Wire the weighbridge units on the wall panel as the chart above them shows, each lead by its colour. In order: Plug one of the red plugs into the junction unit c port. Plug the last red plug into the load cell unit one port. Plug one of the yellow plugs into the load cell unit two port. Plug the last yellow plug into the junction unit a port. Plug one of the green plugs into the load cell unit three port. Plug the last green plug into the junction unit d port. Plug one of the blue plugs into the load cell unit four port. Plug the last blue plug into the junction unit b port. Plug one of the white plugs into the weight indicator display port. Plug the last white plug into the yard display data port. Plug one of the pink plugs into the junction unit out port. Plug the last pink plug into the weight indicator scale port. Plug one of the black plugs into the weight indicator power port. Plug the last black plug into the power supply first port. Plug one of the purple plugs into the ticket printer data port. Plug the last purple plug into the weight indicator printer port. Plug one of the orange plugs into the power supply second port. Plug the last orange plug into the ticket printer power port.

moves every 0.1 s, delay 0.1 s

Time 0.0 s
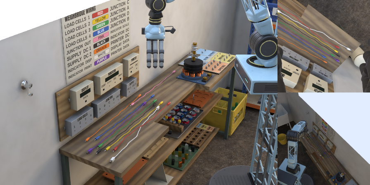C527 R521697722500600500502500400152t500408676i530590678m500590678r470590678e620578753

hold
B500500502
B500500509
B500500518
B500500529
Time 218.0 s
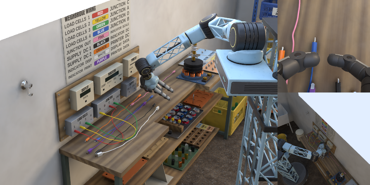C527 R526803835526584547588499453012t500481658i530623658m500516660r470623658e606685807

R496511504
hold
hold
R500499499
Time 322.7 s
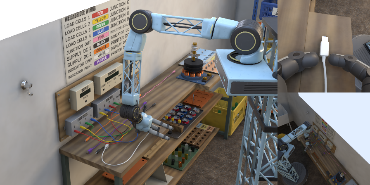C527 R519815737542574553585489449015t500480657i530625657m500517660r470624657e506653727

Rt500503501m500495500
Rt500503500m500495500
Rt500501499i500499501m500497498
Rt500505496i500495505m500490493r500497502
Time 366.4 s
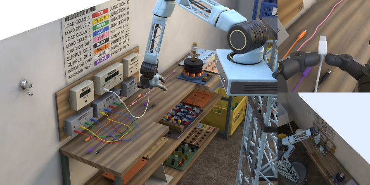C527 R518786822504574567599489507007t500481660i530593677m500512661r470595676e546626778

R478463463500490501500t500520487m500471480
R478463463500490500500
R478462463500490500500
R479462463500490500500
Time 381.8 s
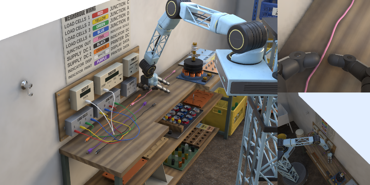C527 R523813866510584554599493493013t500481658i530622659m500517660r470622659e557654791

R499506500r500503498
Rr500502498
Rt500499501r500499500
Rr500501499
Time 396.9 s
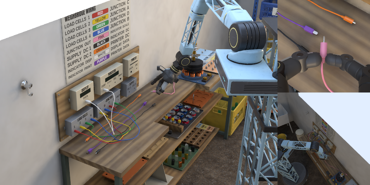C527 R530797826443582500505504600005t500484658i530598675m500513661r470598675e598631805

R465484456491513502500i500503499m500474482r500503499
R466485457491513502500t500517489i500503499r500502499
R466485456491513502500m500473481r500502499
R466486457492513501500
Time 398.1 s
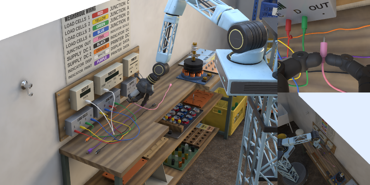C527 R490792780439579504552536577005t500485658i530600674m500513661r470599674e560627789

R484503509t500521485i500497501m500467474r500498501
R492501505t500518488i500496502m500471479r500496502
Rt500515490i500494503m500476483r500494503
Rt500512492i500494503m500480487r500493503
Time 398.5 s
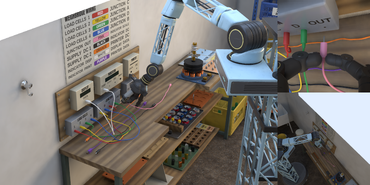C527 R482794783439579504553537576005t500485658i530597675m500513661r470597675e559630789

Rt500511493i500497501m500482489r500497501
Ri500500499
R499499502i500502499r500502499
R497498503
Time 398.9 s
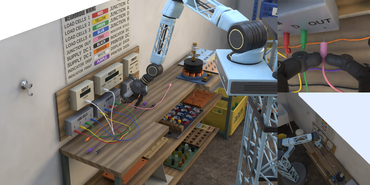C527 R482794783439579504553537576005t500485658i530591678m500513661r470591678e559630789

R496498504
R496498504
R496499504
R496499503
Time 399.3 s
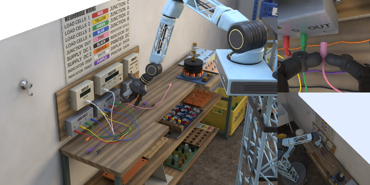C527 R481794784439579504553537576005t500485658i530594677m500513661r470593677e560630789

R497499503
R497499504i500501500r500502499
R497499504
R497500503
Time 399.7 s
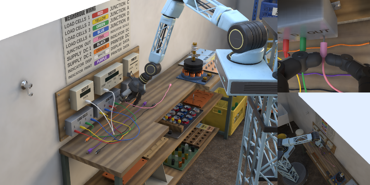C527 R480793786439579504553537576005t500485658i530594677m500513661r470593677e560631790

Rt500513492m500479486
R499500501500501500500t500512493i500499500m500481487
Rt500514491m500477484
Rt500516490m500474482
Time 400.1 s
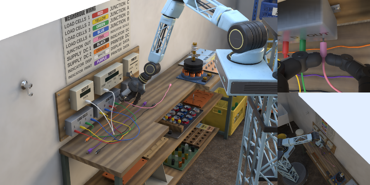C527 R479793786439579504553537576005t500485658i530595677m500513661r470594676e560631790

Rt500518488m500472479
R500501500502502504500t500521486i500501500m500468475
R500501500506504509500t500521485m500466473e486508493
R501502499510507513500
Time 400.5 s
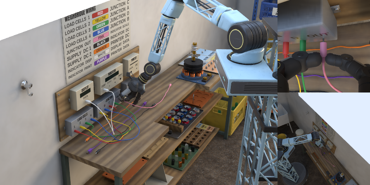C527 R479793787437578505553537576005t500485658i530594677m500513661r470594676e560631790

R501501499511508515500
R501502499511508516500t500520486i500499500m500469476r500499500
R502502499511508516500t500522484m500467473
R501502499512508516500
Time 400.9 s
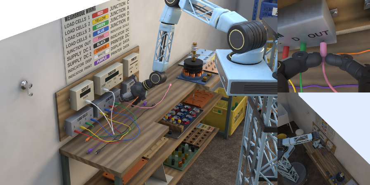C527 R479794787425562521553538576005t500485659i530595677m500512661r470594676e554639788

R501502498512509516500r500501500
R500502499511509516500
R500502499511508516500
R501501499509506513500
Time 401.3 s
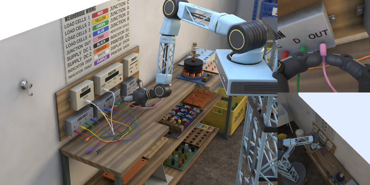C527 R479794786417541538553537576005t500485659i530594677m500513661r470595676e553656788

hold
Rt500523484i500501500m500465473
hold
Rt500521486i500499500m500468476r500499500
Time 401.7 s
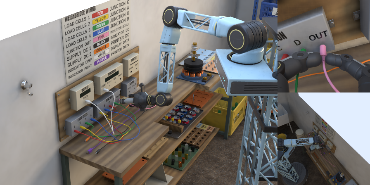C527 R479794787415528545553537576005t500485659i530594677m500512661r470595676e553666788

R500500500t500519488i500496502m500471480r500495502
R498500501t500515490i500494502m500476484r500492503
R497501501t500512493m500480488r500495502
R495500502t500513491i500499500m500479486r500500501
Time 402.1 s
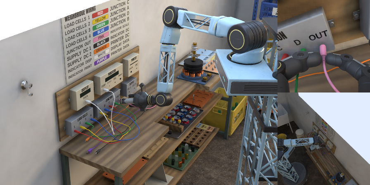C527 R479794786415528545553537576004t500485659i530592678m500513662r470591678e553666788

R494500503t500515490i500503499m500475483r500504499
R493500504t500517489i500504498m500472481r500504498
R493500504t500519487i500504498m500470478r500503498
R492500505t500521485m500467475
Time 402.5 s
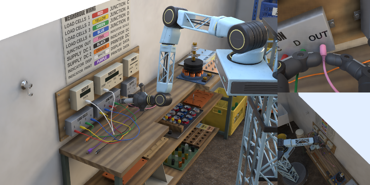C527 R478794787415528545553537576004t500485659i530591678m500513662r470592678e552666788

R491500505t500523484m500464472
Rr500501500
hold
hold
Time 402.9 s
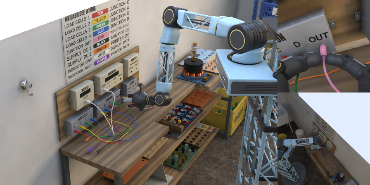C527 R477794787415528545553537576005t500485659i530594676m500513662r470594676e552666788

Rt500521485i500504499m500467475r500503499
R496500503t500512491i500515493m500480486r500515492
R497500502t500501497i500521488m500497496r500521488
Rt500496499i500524484m500504499r500521487
Ri500518486m500505499r500517488
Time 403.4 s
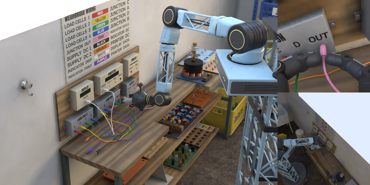C527 R477794787415528545553537576005t500485659i530603673m500513661r470602673e552666788

Rt500496500i500511491m500505500r500511491
Rt500498500m500503500
Rm500501500
Rm500499500r500503497
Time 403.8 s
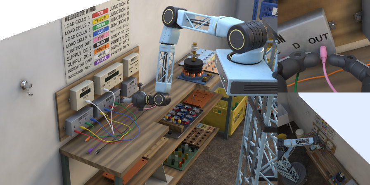C527 R476794788415528545553537576013t500481657i530624657m500518660r470622660e552666788

hold
Rr500504496
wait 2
R508493498r500504496
R516486497500501500500
R524481499r500503497
R527480504499503499500
